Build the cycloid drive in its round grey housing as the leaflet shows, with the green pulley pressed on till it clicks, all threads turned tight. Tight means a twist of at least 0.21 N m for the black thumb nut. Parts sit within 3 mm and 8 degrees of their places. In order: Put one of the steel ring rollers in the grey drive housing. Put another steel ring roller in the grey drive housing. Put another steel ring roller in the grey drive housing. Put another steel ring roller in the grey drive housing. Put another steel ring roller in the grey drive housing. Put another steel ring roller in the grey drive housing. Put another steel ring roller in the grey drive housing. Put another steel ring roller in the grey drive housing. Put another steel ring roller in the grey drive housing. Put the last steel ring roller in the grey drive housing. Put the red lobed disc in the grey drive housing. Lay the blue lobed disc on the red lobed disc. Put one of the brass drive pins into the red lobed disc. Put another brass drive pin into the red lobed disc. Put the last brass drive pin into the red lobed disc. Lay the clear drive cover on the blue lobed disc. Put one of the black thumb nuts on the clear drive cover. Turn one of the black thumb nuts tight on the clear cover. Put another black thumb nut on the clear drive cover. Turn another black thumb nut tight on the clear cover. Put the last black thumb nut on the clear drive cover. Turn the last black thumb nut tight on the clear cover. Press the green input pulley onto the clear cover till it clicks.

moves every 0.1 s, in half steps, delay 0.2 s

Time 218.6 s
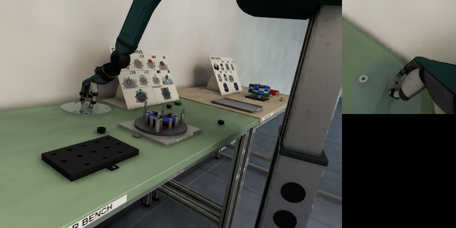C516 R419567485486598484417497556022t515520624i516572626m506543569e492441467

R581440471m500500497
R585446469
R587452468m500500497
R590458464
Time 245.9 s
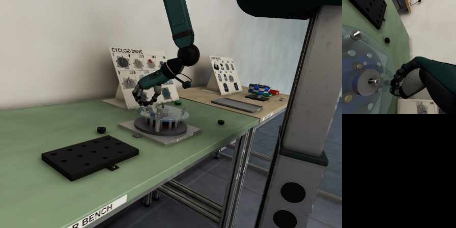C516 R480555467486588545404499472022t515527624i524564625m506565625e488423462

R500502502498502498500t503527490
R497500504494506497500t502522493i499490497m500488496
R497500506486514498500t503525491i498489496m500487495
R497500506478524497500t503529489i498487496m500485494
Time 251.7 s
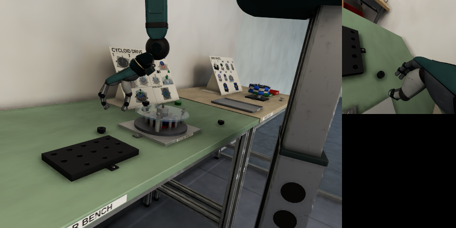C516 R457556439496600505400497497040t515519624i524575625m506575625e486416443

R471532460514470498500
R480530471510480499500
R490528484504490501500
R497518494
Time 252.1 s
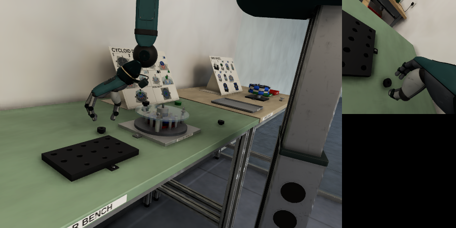C516 R451563432496599515403499476040t515519624i524575625m506575625e485422435

R498506498
R500502498500500500500
hold
hold
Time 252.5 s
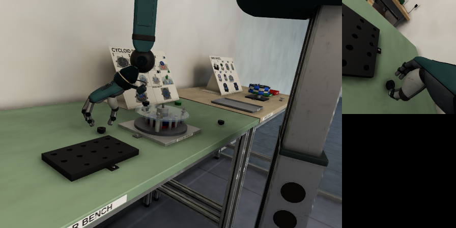C516 R449567430495598517404500472040t515519624i524575625m506575625e485426434

hold
R502510502t500501500i500499500m500499500
R504522503
R504526503
R500524500
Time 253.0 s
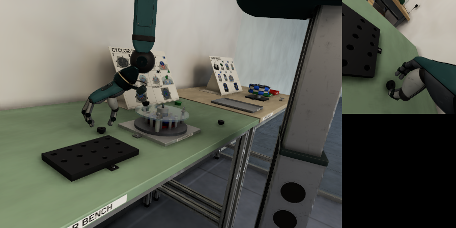C516 R449568430495598517404500471040t515519624i524575625m506575625e485427434

R500516500
hold
hold
Rt500505500i500495500m500496500
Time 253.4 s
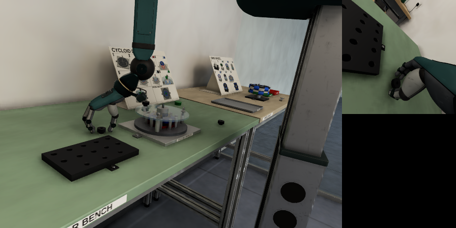C516 R450572430495598517404500471039t515520624i524574625m506574625e486432434

hold
Ri500495500m500496500
Rt500504500i500495500m500496500
Rt500504500i500495500m500496500
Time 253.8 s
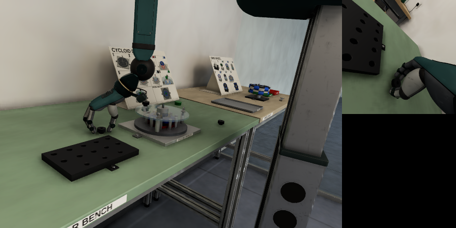C516 R450573430495598517404500471031t515524624i524569625m506570625e486432434

Rt500504500i500495500m500496500
Rt500504500i500495500m500496500
Rt500499500i500499500m500496500
Rt500503499i499498499m500499500
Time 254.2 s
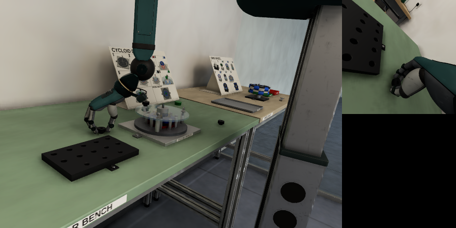C516 R450573430495598517404500471023t515527624i524565626m506566625e486432434

Rt500508498i499497499m500498499
Rt501513496i499495498m500497498
Rt501512497
R500498500i499494498m500495498
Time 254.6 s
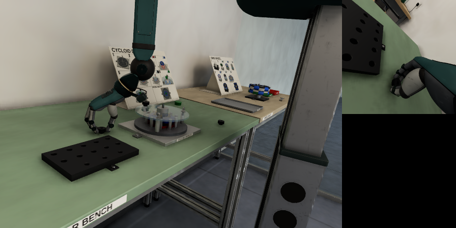C516 R450573430495598517404500471020t515528624i524563625m506565625e486432434

R500486500
R504472501m500494498
R522454501t501511497
R542442504
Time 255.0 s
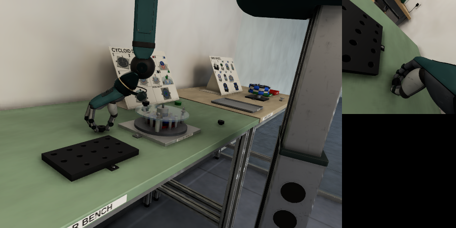C516 R450571430495598517404500471019t515530624i524563625m506565625e486431434

R564446505t501512497i499493498
R582458507
R588464508
R590464506
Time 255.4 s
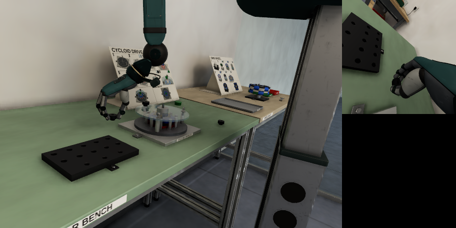C516 R461560431495598517404500471019t515530624i524562625m507565625e485420434

R590464506
R590466508500502500500
R588470508
R580480507
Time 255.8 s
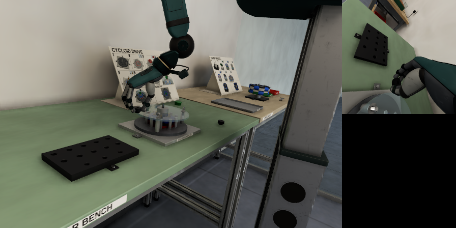C516 R480551433495598517404500472019t515529624i524562625m507565625e486414434

R554498505
R526514504
R510514503
hold
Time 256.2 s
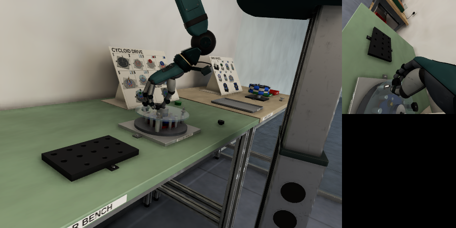C516 R494549434495598517404499472019t515529624i524562625m507565625e486415435

R500502500
hold
hold
hold
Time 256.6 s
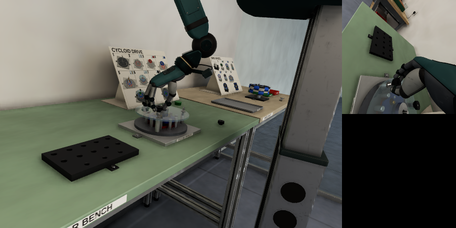C516 R494550434495598517404500472019t515529624i524562625m507565625e486418435

R502508498
R505516497
R504518499
R500516500
R500510500
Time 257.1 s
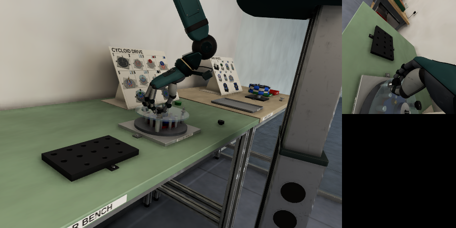C516 R495552434495598517404500472019t515529624i524562625m507565625e485420435

hold
Rt503512497i499495499m499494498
hold
Rt502509498i499496499m500495498
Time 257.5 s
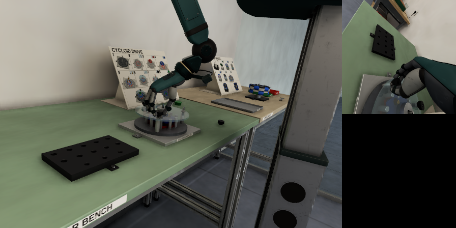C516 R495554434495598517404500472019t515529624i524562625m506565625e485422435

Rt500503499i500499499m500499499
Rt500499500i500501500m501501500
Rt500497500i500503500m500503500
Rt500497500i500504500m500504500
hold
Rt500498500i500503500m500501500
Ri500502500
R502500500502498500500i500502500
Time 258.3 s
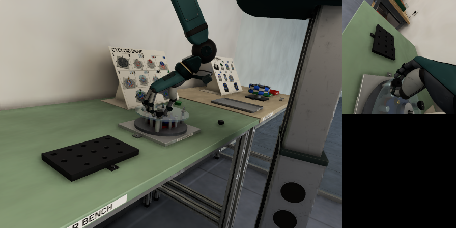C516 R495554434495598517404500472026t515526624i524566625m506568624e485422435

R510500503510488503500
R515498510516482504500m500501501
R510498532512496504500
R497500548506512501500i500499500m500499500
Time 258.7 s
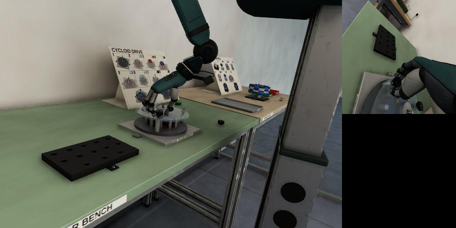C516 R496554434492598521406500467029t515525624i524569625m506570625e485423434

R469502520502504500500i499495500
R448502479500490500500i499493500
R473500460500486500500i499498500
R512498459500488500500
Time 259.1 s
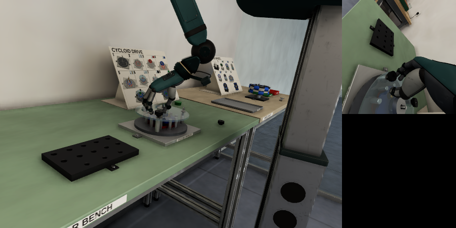C516 R492554439491597524406499467030t515525624i524570626m506570625e485423440

R518498460500486500500i500501500
R512498459500486500500t508508500
R536500477500492500500t508512500
R558502502500500500500t506513499
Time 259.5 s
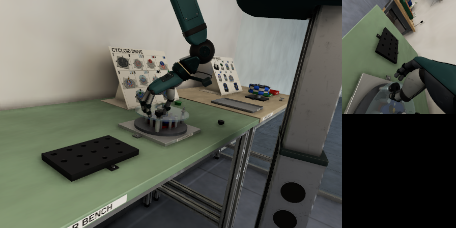C516 R492554431489597524410500457039t511515625i524569626m506570625e486422431

R532500529500510500500t501504500
R489500547500518500500t498499500
R476500557500524500500t497497500
R482502560500522500500m499492499
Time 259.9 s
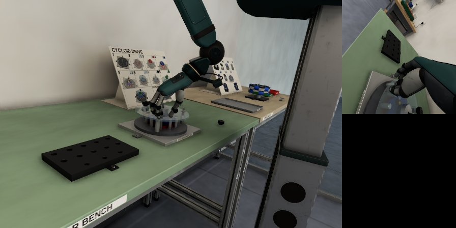C516 R499554432489597524409500458030t517527624i524569626m508575626e486426430

R466500524500508500500
R448500481500492500500i499493499m500499500
R473500460500486500500i500498499
R509500461500486500500m500501500
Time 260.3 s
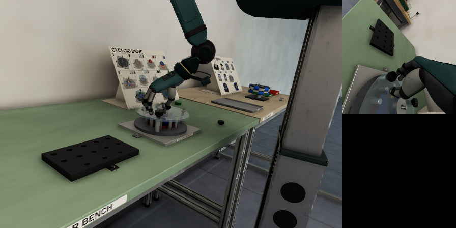C516 R492554439491597524406499467029t515525624i524570626m506568625e485423440

R518500460500486500500t505504500i500501500
R512498459500486500500t509508500
R536498477500492500500t510512499
R558500502500500500500t506513498
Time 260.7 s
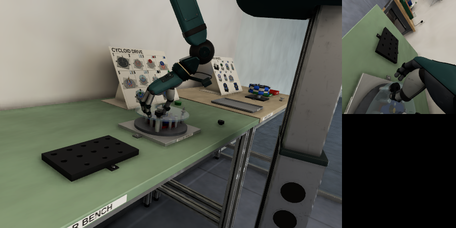C516 R492555432489597524409500458038t509516625i524569625m506569625e486422431

R532502529500510500500t501504499
R489500547500518500500t498499500
R476500557500522500500t497497501
R482502558500522500500m499493498
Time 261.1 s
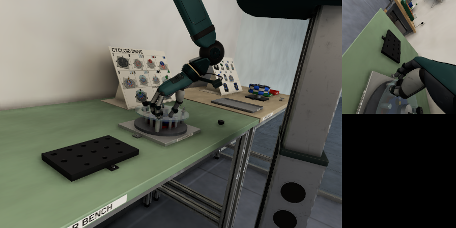C516 R500554431489597523410500457028t518528624i524569625m507572626e486426430

R466502524500508500500i499495499m499495498
R448500481500492500500i499493499m500499500
R473498462500486500500i500498500
R509498461500486500500
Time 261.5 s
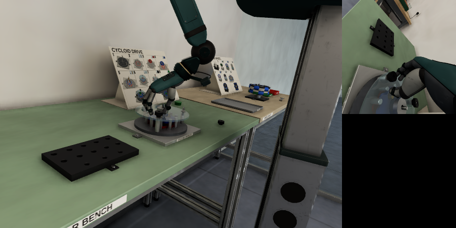C516 R492555439491597524406499467030t515524625i524570625m506568625e485423440

R518500460500486500500
R512500459500486500500t509508499
R536500477500492500500t509512499
R558500502t506513498
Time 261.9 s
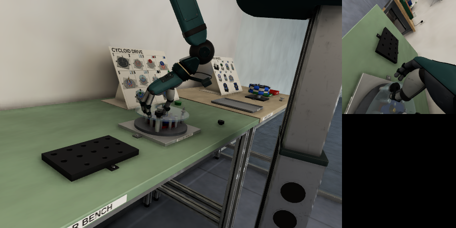C516 R492555431489597523410500457038t511515625i524569625m507569625e486422431

R532500529500510500500t501504499
R489500547500518500500t498499500
R478500558500522500500t497497501
R482502558500522500500m498493498
